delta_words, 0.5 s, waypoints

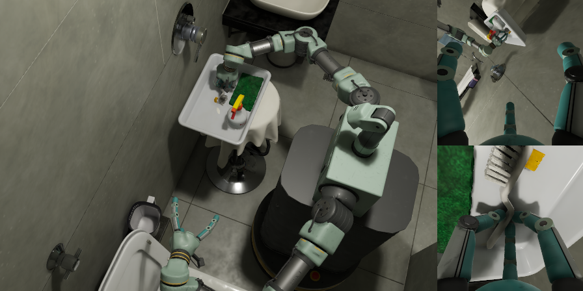R 55 1626 1108, -17 98 9, -82 -20 53, 12, tips 0 -17 147, 9 6 147, -13 8 146. L -55 1392 433, 16 41 90, -40 86 -33, 142, tips 0 82 147, 71 -41 147, -71 -41 147. Camera 2377, 2 90 45, 100 -2 0

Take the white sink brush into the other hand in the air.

R right 0 tipnear 1 cw 1 open 6t500527483i472481475m528483480 L left 1
